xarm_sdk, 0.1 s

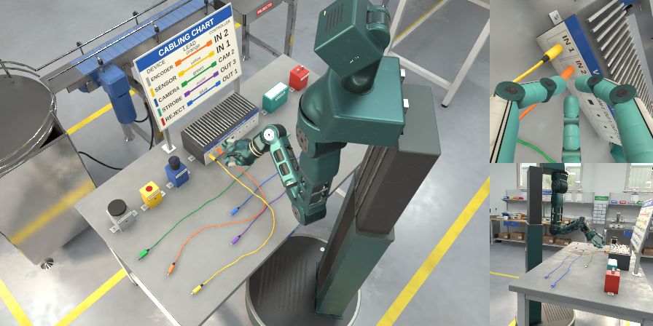R 370 -228 96, 66 -43 -62, -22 -89 39, 15, tips 0 -16 151, 12 7 154, -15 9 152. Base. Camera 169 665 1311, 9 -57 -82, -99 -15 0
arm.set_servo_cartesian([369.6, -227.5, 96.0, 147.5, -43.1, 9.9])
arm.set_gripper_position(83)
arm.move_thumb(0.0, -15.5, 151.0)
arm.move_index(12.0, 6.9, 153.8)
arm.move_middle(-15.0, 8.6, 152.0)
base.move(0.0, 0.0, 0.0)

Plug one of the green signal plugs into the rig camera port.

arm.set_servo_cartesian([374.7, -196.3, 104.8, 148.3, -42.2, 17.3])
arm.set_gripper_position(247)
arm.move_thumb(0.0, -30.0, 152.3)
arm.move_index(26.0, 14.9, 152.8)
arm.move_middle(-26.5, 15.2, 152.5)
